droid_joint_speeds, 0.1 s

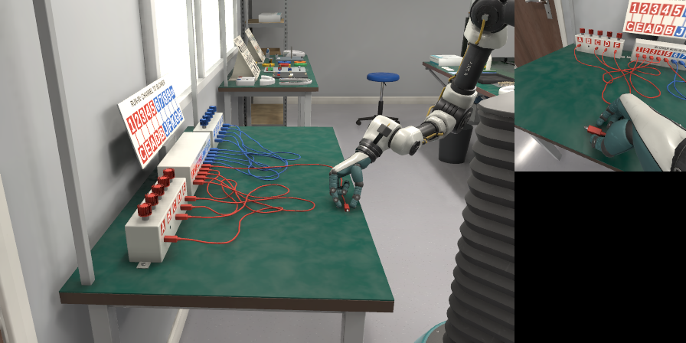R joints -18 21 112 3 -47 69, 407 -319 16, 37 38 -85, 72 -69 0, 10, tips 15 29 125, 15 64 126, 6 44 74, -10 40 66, -22 39 59. Torso joints 387. Base. Camera 1282 353 507, -61 -71 -35, -76 66 -1

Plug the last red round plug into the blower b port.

[0.01, -0.01, -0.02, 0.00, 0.01, -0.01, 0.90, 0.000, 0.000, 0.000, 0.000, 0.000, 0.000, 0.000, 0.000, 0.000, 0.000, 0.000, 0.000, 0.000, 0.000, 0.000, 0.000, 0.000, 0.000, 0.00]
